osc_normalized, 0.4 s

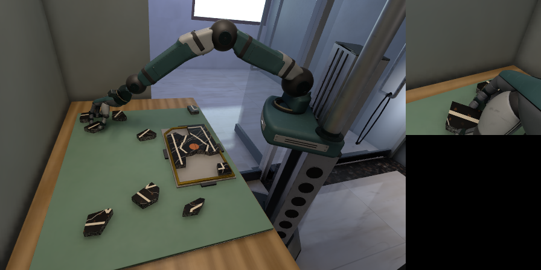R 794 252 34, 17 51 -85, 95 -33 0, 24, tips 15 18 124, 15 70 125, 7 45 63. Base. Camera 261 866 515, 13 -82 -56, -97 -23 11

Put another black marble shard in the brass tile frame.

[-0.017, 0.000, 0.157, 0.107, -0.055, -0.081, 0.81, 0.000, 0.000, 0.000, 0.000, 0.000, 0.000, 0.000, 0.000, 0.000, 0.000, 0.000, 0.000]
